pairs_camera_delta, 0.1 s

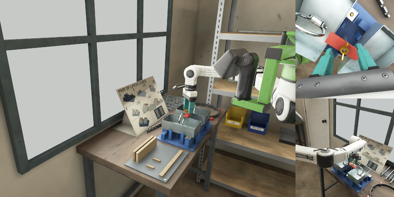R 243 64 1263, -2 94 34, -27 -33 91, 55. Base. Camera 630, 2 -94 -34

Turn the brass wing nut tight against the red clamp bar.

position x=+0 y=+0 z=+0 rotation rx=+0.7 ry=-26.3 rz=-9.5 | base forward=+0 left=+0 turn_left=+0.0
